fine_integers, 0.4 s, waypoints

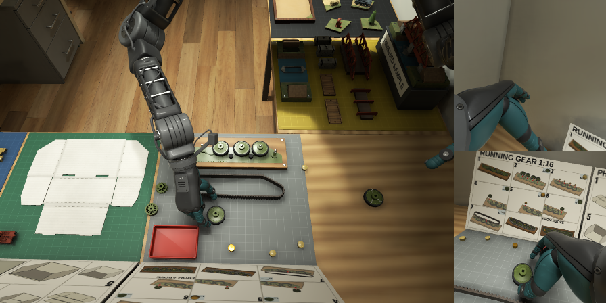R 669 -232 39, 6 40 -92, 99 -17 0, 38, tips 15 10 125, 15 83 125, 7 43 74, -10 40 66. L 751 165 371, 59 -51 -63, -73 -67 -15, 96, tips 15 12 123, 21 -106 124, 4 -106 125, -13 -107 122. Base. Camera 926 -165 748, -52 -3 -86, -2 100 -2
66907,-23170,3910,-21695,-18275,-4517,3820,1475,993,12459,1541,8291,12543,653,4333,7431,-988,4045,6595,75058,16467,37088,23898,-11533,12191,9600,1503,1197,12309,2110,-10564,12424,398,-10617,12530,-1256,-10692,12154,0,0,0

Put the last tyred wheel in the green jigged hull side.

67282,-22232,1452,-21932,-18508,-4201,3820,1460,998,12461,1543,8307,12543,654,4322,7366,-987,4060,6547,75052,16454,37087,23894,-11533,12190,9600,1501,1195,12310,2110,-10562,12425,398,-10616,12531,-1257,-10691,12154,-9,0,0
